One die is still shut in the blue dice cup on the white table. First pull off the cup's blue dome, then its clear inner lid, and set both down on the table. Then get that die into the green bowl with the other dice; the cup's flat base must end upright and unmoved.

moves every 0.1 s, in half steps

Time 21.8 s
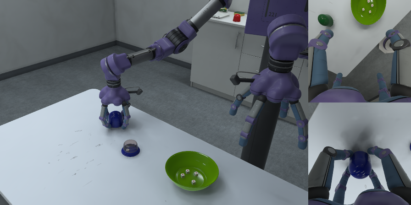C529 R460685524500600500438500422066t500459678i547500685m500544679r452498685 L584622425500600500434500575195t500610679i610500679m500390679r390500679

Rt500496500i506499499m500504500r495500499
Rt500489500i513500497m500509500r487501497
Rt500482501i518500495m500516500r482501495
Rt500489501i516500494m500510500r484502494
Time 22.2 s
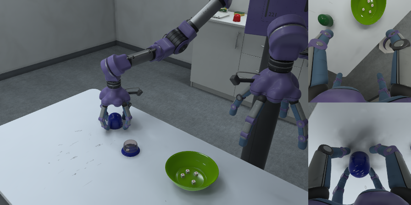C529 R461686524500600500438500421085t500448678i554499681m500553679r446499681 L584622425500600500434500575195t500610679i610500679m500390679r390500679

Rt500497501i510501495m500502500r490502495
Rt500502500i502501497r497501496
Ri498500500r501500499
Ri492500502r507500502
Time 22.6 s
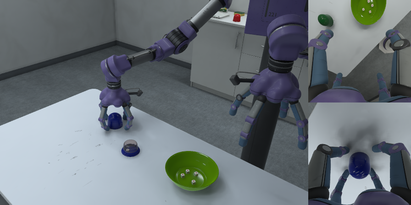C529 R461686524500600500438500421091t500445679i562500677m500556679r438500676 L584622425500600500434500575195t500610679i610500679m500390679r390500679

Rt500515496i481500498m500479495r519500499
Rt500531489i460500487m500458483r541500488
Rt500536484i451500478m500450475r549500478
R500488500t500487503i511500504m499516504r490500504
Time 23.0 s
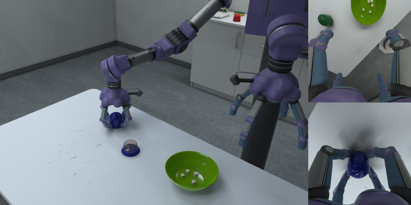C529 R461686524500600500438500421062t500457676i538500672m502539674r456501675 L584622425500600500434500575195t500610679i610500679m500390679r390500679

R500468500t500484504i520500507m498520505r486499505
R500444500t500483504i523500507m498523505r485499505
R500428500t500493502i512500503m499511502r492499502
R506424484t500501500i501500500m499500500r500500499
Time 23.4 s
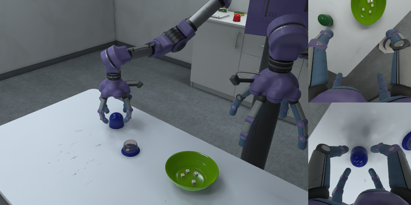C529 R461674524500600500438500422098t500442680i559500680m500559679r442500680 L584622425500600500434500575195t500610679i610500679m500390679r390500679

R517434456t500504499i496500499m500496499
R527454431
R537482412m501498500r501500500
R539502406
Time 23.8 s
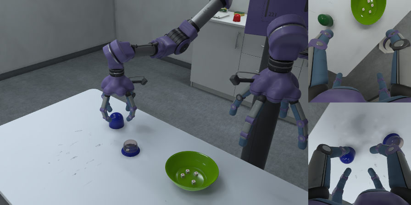C529 R467667509500600500438500421091t500445679i555500679m500556679r445500679 L584622425500600500434500575195t500610679i610500679m500390679r390500679

R540508403
R539506409
R536506415
R531504426
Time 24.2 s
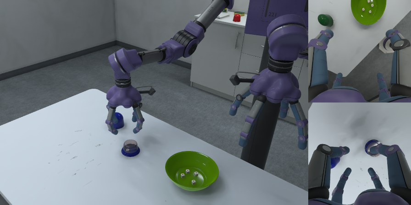C529 R475668490501600500438501421091t500445679i555500679m500555679r445500679 L584622425500600500434500575195t500610679i610500679m500390679r390500679

R526504433
R524504444
R520504454
R513502468
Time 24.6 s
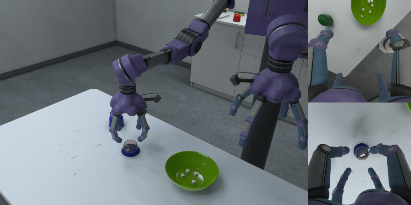C529 R480669479500600500438500421091t500445679i555500679m500555679r445500679 L584622425500600500434500575195t500610679i610500679m500390679r390500679

R505500482
R501500494
hold
hold
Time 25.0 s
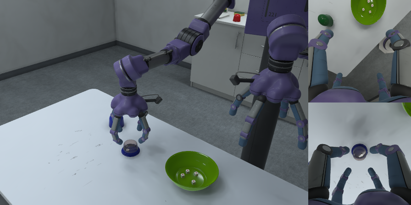C529 R480669478500600500438500421091t500445679i555500679m500555679r445500679 L584622425500600500434500575195t500610679i610500679m500390679r390500679

hold
R500524500t500505500i495500500m500495500r505500500
R500546500
R500554500t500505500i495500500m500495500r505500500
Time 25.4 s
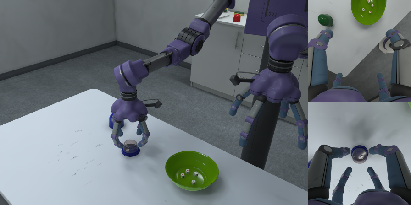C529 R480675478500600500438500421082t500449679i551500679m500551679r449500679 L584622425500600500434500575195t500610679i610500679m500390679r390500679

R500548500t500501500i499500500m500499500r501500500
R500540500t500510497i485500496m500485496r515500496
R500532500t500502500i497500500m500497500r503500500
R499518498t500512497i483500495m500483495r517500495
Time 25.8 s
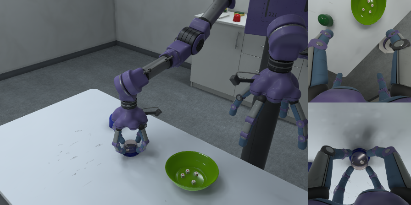C529 R481683478500600500438500421069t500455678i543500677m500543678r457500677 L584622425500600500434500575195t500610679i610500679m500390679r390500679

Rt500497502i505500502m500505502r495500502
hold
hold
hold
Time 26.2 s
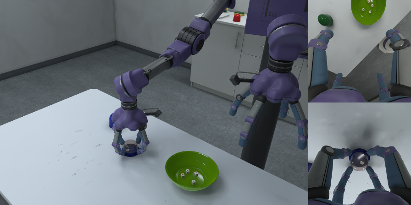C529 R480683478500600500438500421074t500453679i546500679m500547679r454500679 L584622425500600500434500575195t500610679i610500679m500390679r390500679

Rt500505500i495500500m500495500r504500500
Ri495500500
Rt500506500i495500500r505500500
Rt500505500i495500500m500495500r505500500
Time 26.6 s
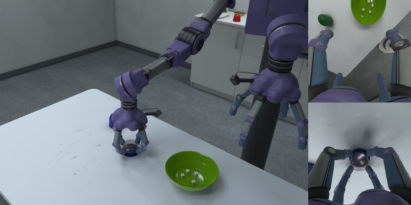C529 R480683478500600500438500421063t500459679i542500679m500542679r458500679 L584622425500600500434500575195t500610679i610500679m500390679r390500679

Rt500505500i495500500m500495500r504500500
Rt500505500i495500500m500495500r505500500
Rt500505500i495500500m500495500r505500500
Rt500501500i495500500m500499500r505500500
Rt500508497i489500496m500489496r510500496
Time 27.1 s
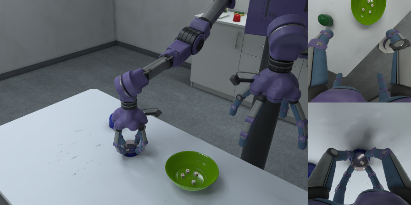C529 R480683478500600500438500421055t500463680i538500679m500538680r462500679 L584622425500600500434500575195t500610679i610500679m500390679r390500679

Rt500523488i469500483m500468483r530500484
Rt500536478i452500467m500451467r547500468
Rt500539475i448500462m500447462r551500463
Rt500537476
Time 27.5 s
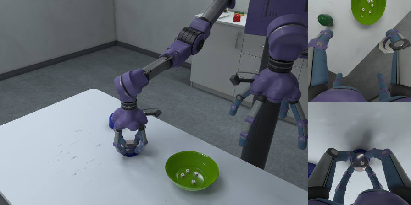C529 R480683478500600500438500421051t500466678i535501678m500536678r465500678 L584622425500600500434500575195t500610679i610500679m500390679r390500679

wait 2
Rt500536477
hold
Ri474499491m501447462r525500492
Ri490499501r510500501
hold
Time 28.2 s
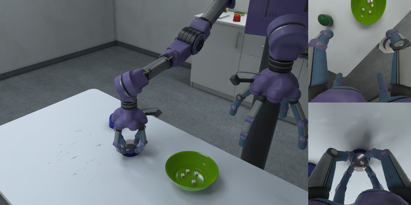C529 R480683478500600500438500421050t500466678i536501681m499536678r464500681 L584622425500600500434500575195t500610679i610500679m500390679r390500679

Ri488499499r512500499
hold
Ri486499497
Rt500536478m501448463r513500498
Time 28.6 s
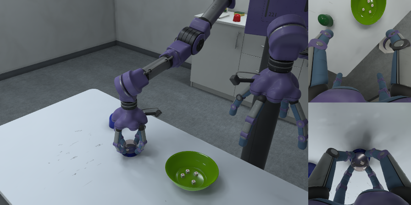C529 R480683478500600500438500421050t500466678i537501683m500536678r463500682 L584622425500600500434500575195t500610679i610500679m500390679r390500679

hold
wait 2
Ri490499495r510500495
Ri490499500r510500500
hold
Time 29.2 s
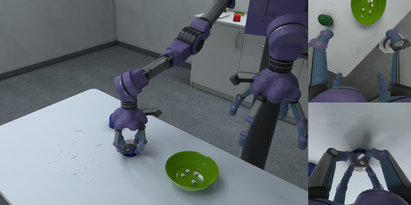C529 R480683478500600500438500421050t500466678i537500683m500536678r463500683 L584622425500600500434500575195t500610679i610500679m500390679r390500679

Ri489500500
Ri488500498r512500498
hold
Ri487500497
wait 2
R501494502
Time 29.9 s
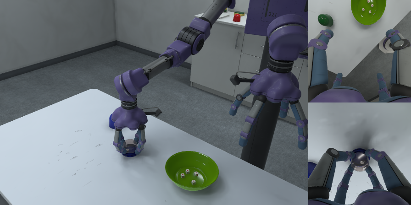C529 R480683478500600500438500421050t500466678i537500687m500536678r463500687 L584622425500600500434500575195t500610679i610500679m500390679r390500679

R501480502
R500466500
R499460498
R500472500
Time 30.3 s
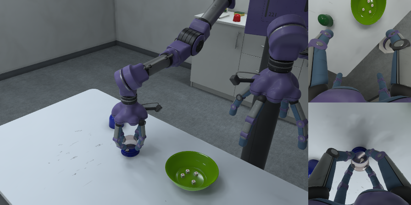C529 R480677478500600500438500421050t500466678i537500687m500536678r463500687 L584622425500600500434500575195t500610679i610500679m500390679r390500679

hold
hold
hold
R516500521
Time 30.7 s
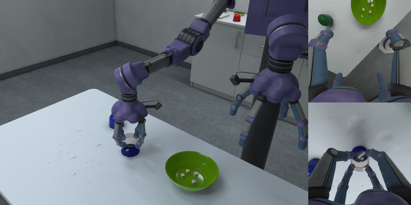C529 R481675478500600500438500421050t500467678i537500687m500536678r463500687 L584622425500600500434500575195t500610679i610500679m500390679r390500679

R531498544
R541500564
R547498570
R550500575
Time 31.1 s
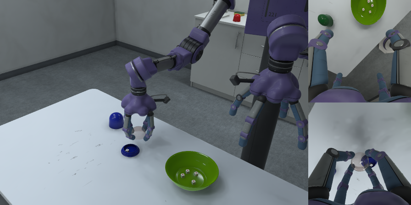C529 R490675491499600499438499421050t500467678i538500687m500536678r463500687 L584622425500600500434500575195t500610679i610500679m500390679r390500679

R549500573
R544504565
R539512558
R530524547
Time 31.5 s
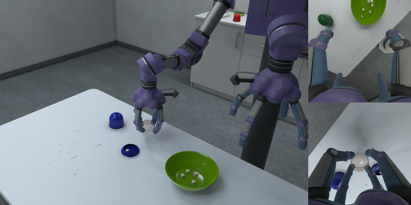C529 R498676505499600499438499421050t500467678i538500687m500536678r463500687 L584622425500600500434500575195t500610679i610500679m500390679r390500679

R522534534
R515538519
R508536512
R503528505
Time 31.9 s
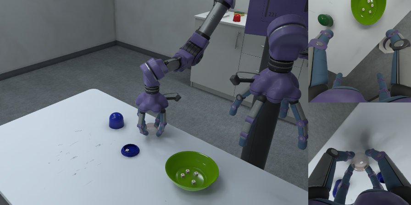C529 R501684509500600500438500421050t500467678i538500687m500536678r463500687 L584622425500600500434500575195t500610679i610500679m500390679r390500679

R501522502
R501514502
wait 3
Rt500519490i493500498m500470485r506500498
Rt500499500i499500500m500499500r501500500
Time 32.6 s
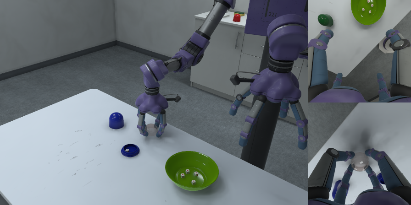C529 R501684508500600500438500421051t500466678i537500687m500536678r462499687 L584622425500600500434500575195t500610679i610500679m500390679r390500679

Rt500498500i502500500m500502500r498500500
Rt500497500i505500500m500504500r496500500
Rt500491500i511500497m500510500r489501497
Rt500478500i524501492m500520499r476501492
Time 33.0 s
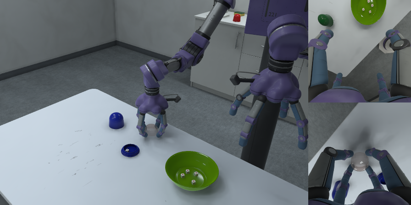C529 R501685509500600500438500421066t500458678i540500684m500543679r460499684 L584622425500600500434500575195t500610679i610500679m500390679r390500679

Rt500482501i523501491m500515500r477501491
Rt500494500i518501491m500505500r482501491
R502502499t500505500i501500497m500496500r499500497
Ri493500502m500495500r507500502
